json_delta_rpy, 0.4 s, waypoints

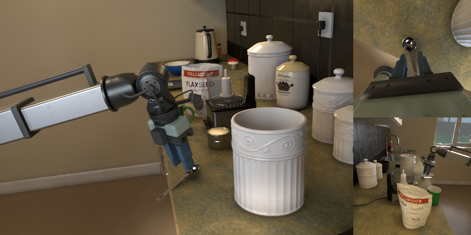R 736 482 55, 9 23 -97, 99 -14 6, 30. Camera 1235 -114 433, -61 72 -32, 78 62 -9

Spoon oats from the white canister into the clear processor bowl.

{"arm": {"position": {"x": -9.0, "y": -52.8, "z": -15.1}, "rotation": {"roll": 31.2, "pitch": -8.7, "yaw": -0.4}, "grip": 0.29}}
